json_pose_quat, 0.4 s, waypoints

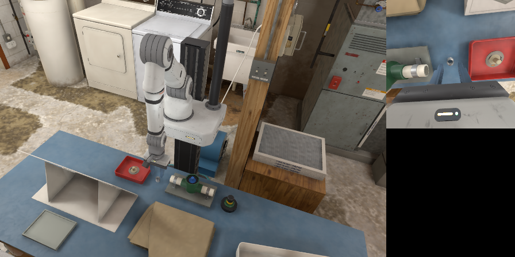R 363 27 57, 1 0 -100, 0 -100 0, 36. Base. Camera 1064 395 1013, -73 -22 -65, -35 94 7
{"arm": {"position": [0.363, 0.027, 0.057], "rotation": [0.000, -1.000, -0.001, -0.003], "gripper": 0.036}, "base": [0.000, 0.000, 0.000]}

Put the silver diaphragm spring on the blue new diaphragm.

{"arm": {"position": [0.363, 0.027, 0.022]}}
